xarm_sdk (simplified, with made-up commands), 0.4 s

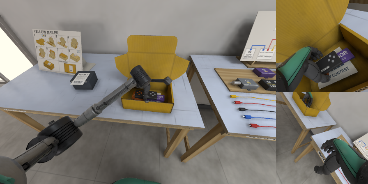R 290 -473 908, 7 4 -100, 87 49 9, 64, tips 15 7 124, 21 86 125, 4 86 125, -13 86 122, -27 88 109. L 564 34 823, 0 0 -100, -100 0 0, 71, tips 15 -3 125, 21 -90 126, 4 -89 125, -12 -90 122, -26 -88 109. Base. Head 8 35. Camera 168 12 1241, 69 11 -72, 14 -99 -3
right.set_servo_cartesian([290.2, -473.1, 907.8, 175.1, -0.1, 119.4])
right.set_gripper_position(564)
right.move_thumb(15.2, 7.2, 123.9)
right.move_index(21.1, 85.7, 125.3)
right.move_middle(3.9, 86.1, 125.1)
right.move_ring(-12.5, 86.1, 121.5)
right.move_little(-27.5, 88.1, 109.3)
left.set_servo_cartesian([564.5, 34.3, 822.5, 179.7, 0.1, -90.2])
left.set_gripper_position(632)
left.move_thumb(14.9, -3.2, 124.7)
left.move_index(21.2, -89.9, 125.5)
left.move_middle(3.9, -89.4, 125.4)
left.move_ring(-12.4, -90.2, 122.0)
left.move_little(-26.5, -88.0, 109.5)
base.move(0.0, 0.0, 0.0)
head.move(8.1, 35.1)

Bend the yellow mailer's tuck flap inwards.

right.set_servo_cartesian([290.0, -473.1, 907.9, 175.1, -0.1, 119.4])
right.set_gripper_position(568)
right.move_thumb(15.3, 7.1, 123.8)
right.move_index(21.0, 86.0, 125.2)
right.move_middle(3.9, 86.2, 125.1)
right.move_ring(-12.5, 86.0, 121.5)
left.set_servo_cartesian([563.8, 33.0, 841.2, 179.8, 0.1, -90.2])
left.set_gripper_position(623)
left.move_thumb(14.8, -4.3, 124.9)
left.move_index(21.2, -89.6, 125.5)
left.move_middle(3.9, -89.1, 125.4)
left.move_ring(-12.4, -90.0, 122.1)
left.move_little(-27.4, -91.9, 108.0)
